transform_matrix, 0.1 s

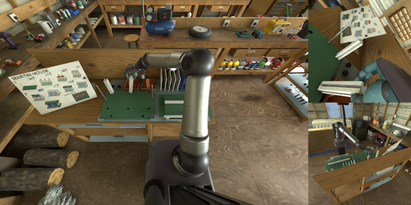R 612 329 176, 25 16 -96, 5 98 18, 20, tips 15 28 124, 23 62 125, 7 63 125, -10 43 56, -21 40 55. Base. Head 0 56. Camera 15 154 724, 56 0 -83, 0 -100 0
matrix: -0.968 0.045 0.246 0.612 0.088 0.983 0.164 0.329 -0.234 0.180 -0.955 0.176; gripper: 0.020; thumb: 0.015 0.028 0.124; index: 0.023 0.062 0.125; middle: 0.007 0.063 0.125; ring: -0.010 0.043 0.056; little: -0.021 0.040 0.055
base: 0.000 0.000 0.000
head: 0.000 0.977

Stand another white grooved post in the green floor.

matrix: -0.939 0.032 0.342 0.596 0.058 0.996 0.066 0.345 -0.338 0.081 -0.937 0.176; gripper: 0.005; thumb: 0.017 0.046 0.119; index: 0.023 0.053 0.122; middle: 0.006 0.054 0.121; ring: -0.011 0.042 0.057
